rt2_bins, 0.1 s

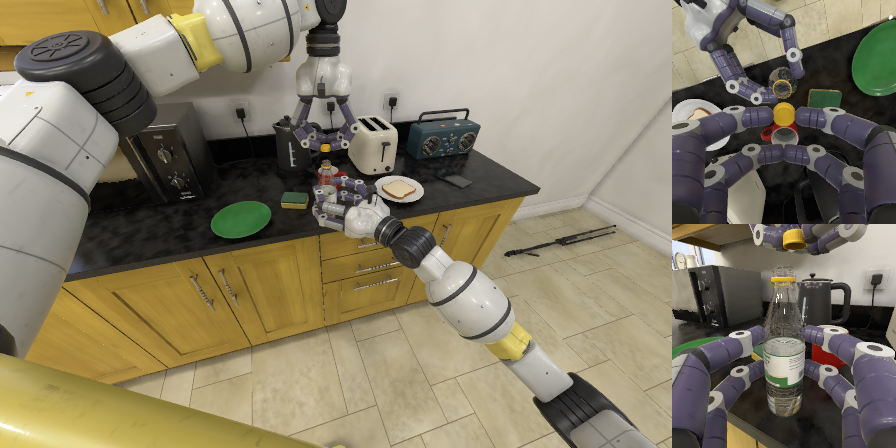R 799 182 1007, 58 82 0, 82 -58 0, 51, tips 30 -38 234, 29 39 234, -29 38 234, -29 -38 234. L 853 195 1147, 0 0 -100, -16 99 0, 26, tips 29 26 211, 29 -26 210, -29 -10 210, -29 10 210. Camera 153 17 1450, 74 15 -66, 21 -98 0

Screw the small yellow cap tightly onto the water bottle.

0 128 128 128 128 128 128 209 128 128 128 128 128 128 128 128 128 128 128 128 126 127 127 128 128 128 241 128 128 128 128 128 128 128 128 128 128 128 128
